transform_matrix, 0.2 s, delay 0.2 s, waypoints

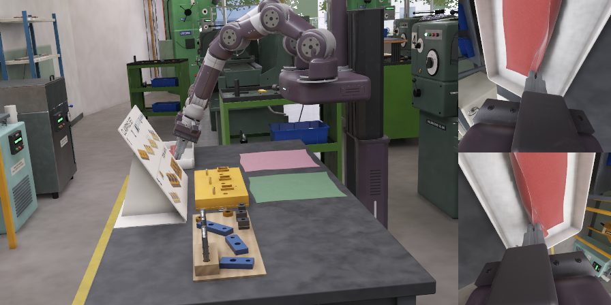R 552 -226 41, 42 1 -91, 91 3 42, 2. L 547 -28 39, 43 2 -90, -90 -3 -43, 2. Base. Camera 398 1864 506, -2 -97 -24, -100 4 -6
right matrix: -0.030 0.905 0.423 0.552 1.000 0.028 0.010 -0.226 -0.003 0.423 -0.906 0.041; gripper: 0.002
left matrix: 0.037 -0.902 0.431 0.547 -0.999 -0.033 0.016 -0.028 0.000 -0.431 -0.902 0.039; gripper: 0.002
base: 0.000 0.000 0.000

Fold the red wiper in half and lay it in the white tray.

right matrix: -0.034 0.906 0.423 0.543 0.999 0.032 0.012 -0.225 -0.002 0.423 -0.906 0.028; gripper: 0.000
left matrix: 0.035 -0.904 0.425 0.538 -0.999 -0.033 0.013 -0.027 0.002 -0.426 -0.905 0.027; gripper: 0.000
base: 0.000 -0.001 0.000
